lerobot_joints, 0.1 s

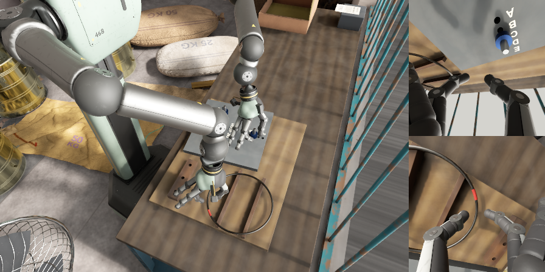R joints 92 12 -128 68 -65 9 -76, 608 -184 80, 0 -20 -98, -72 -68 14, 26, tips 0 -23 145, 23 100 131, 0 21 147, -23 102 130. L joints 73 34 -89 92 -58 -24 31, 621 102 115, 36 -20 -91, 31 95 -9, 26, tips 0 23 145, 23 -102 129, 0 -21 147, -23 -102 129. Torso joints 850. Base. Camera 877 -510 929, -39 49 -78, 82 57 -6
{"right_j1.pos": 92.0, "right_j2.pos": 11.7, "right_j3.pos": -127.7, "right_j4.pos": 67.8, "right_j5.pos": -65.3, "right_j6.pos": 9.1, "right_j7.pos": -75.8, "right_grip.pos": 21, "right_thumb_x.pos": 0.0, "right_thumb_y.pos": -23.2, "right_thumb_z.pos": 144.8, "right_index_x.pos": 23.0, "right_index_y.pos": 100.5, "right_index_z.pos": 130.9, "right_middle_x.pos": 0.0, "right_middle_y.pos": 20.8, "right_middle_z.pos": 146.7, "right_ring_x.pos": -23.0, "right_ring_y.pos": 102.1, "right_ring_z.pos": 129.5, "left_j1.pos": 72.7, "left_j2.pos": 34.3, "left_j3.pos": -89.1, "left_j4.pos": 91.9, "left_j5.pos": -57.7, "left_j6.pos": -24.2, "left_j7.pos": 31.1, "left_grip.pos": 21, "left_thumb_x.pos": 0.0, "left_thumb_y.pos": 22.6, "left_thumb_z.pos": 145.1, "left_index_x.pos": 23.0, "left_index_y.pos": -102.5, "left_index_z.pos": 129.4, "left_middle_x.pos": 0.0, "left_middle_y.pos": -20.9, "left_middle_z.pos": 146.6, "left_ring_x.pos": -23.0, "left_ring_y.pos": -102.5, "left_ring_z.pos": 129.4, "t1.pos": 850.2, "forward.pos": 0.0, "left.pos": 0.0, "turn_left.pos": 0.0}

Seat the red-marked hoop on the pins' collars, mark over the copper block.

{"right_j1.pos": 93.2, "right_j2.pos": 13.8, "right_j3.pos": -129.4, "right_j4.pos": 69.2, "right_j5.pos": -60.7, "right_j6.pos": 8.3, "right_j7.pos": -84.7, "right_grip.pos": 21, "right_thumb_x.pos": 0.0, "right_thumb_y.pos": -23.2, "right_thumb_z.pos": 144.5, "right_index_x.pos": 23.0, "right_index_y.pos": 102.0, "right_index_z.pos": 129.3, "right_middle_x.pos": 0.0, "right_middle_y.pos": 20.9, "right_middle_z.pos": 146.7, "right_ring_x.pos": -23.0, "right_ring_y.pos": 102.6, "right_ring_z.pos": 129.2, "left_j1.pos": 72.6, "left_j2.pos": 28.3, "left_j3.pos": -88.9, "left_j4.pos": 88.0, "left_j5.pos": -59.9, "left_j6.pos": -28.8, "left_j7.pos": 40.0, "left_grip.pos": 21, "left_thumb_x.pos": 0.0, "left_thumb_y.pos": 22.8, "left_thumb_z.pos": 145.0, "left_index_x.pos": 23.0, "left_index_y.pos": -102.4, "left_index_z.pos": 130.0, "left_middle_x.pos": 0.0, "left_middle_y.pos": -20.6, "left_middle_z.pos": 146.9, "left_ring_x.pos": -23.0, "left_ring_y.pos": -102.4, "left_ring_z.pos": 130.0, "t1.pos": 850.7, "forward.pos": -0.1, "left.pos": 0.0, "turn_left.pos": 0.0}
